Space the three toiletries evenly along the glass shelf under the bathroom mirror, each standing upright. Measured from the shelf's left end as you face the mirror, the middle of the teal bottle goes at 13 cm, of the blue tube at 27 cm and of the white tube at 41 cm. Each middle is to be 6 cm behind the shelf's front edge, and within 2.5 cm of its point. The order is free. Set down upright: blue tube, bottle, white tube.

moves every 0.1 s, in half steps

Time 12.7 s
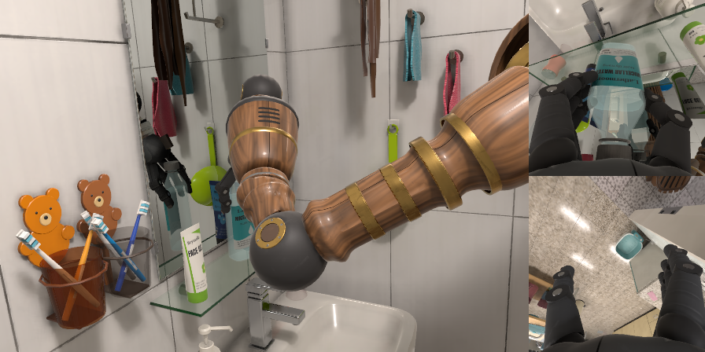C512 R758526511500600500404500472126t500425645i523574647m500574647r477574647e776481428 L482560467478593530422501438069t500544645i523465646m500457647r477463647e502550376

L429504459496488500500
L444508468498490500500
R502500500 L465514479
L481518489500496502500
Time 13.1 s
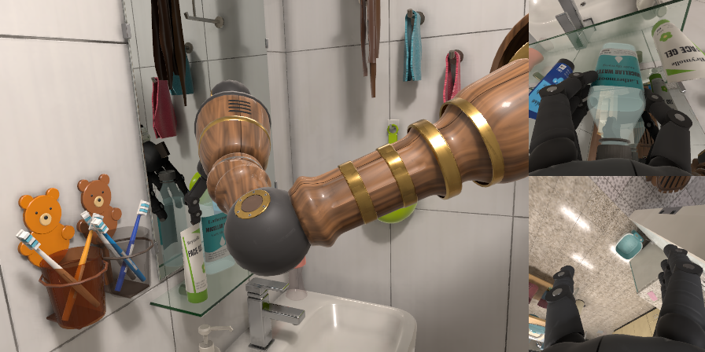C512 R758526511500600500404500472126t500425645i523574647m500574647r477574647e776481428 L469562459476593527427501432069t500544645i523465646m500457647r477463647e497540365

L492516493
L496512496
L500508498
L500504498
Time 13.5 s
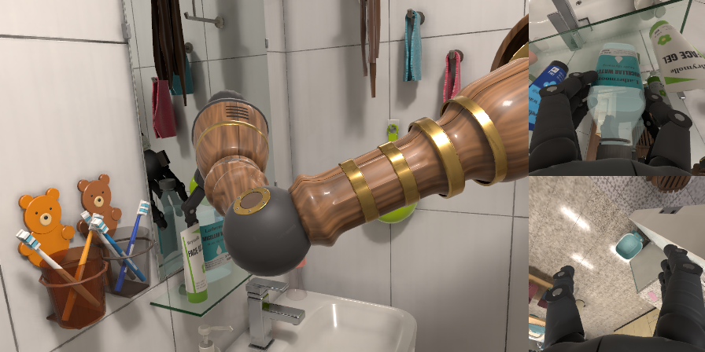C512 R758526511500600500404500472126t500425645i523574647m500574647r477574647e776481428 L468566459475593526427500431069t500544645i523465646m500457647r477463647e497540363

hold
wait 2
L500500500t500485498i500506499m500512499r500507499
Lt500499500i500500501m500500501r500501500
Lt500501500i500498500m500498500r500499500
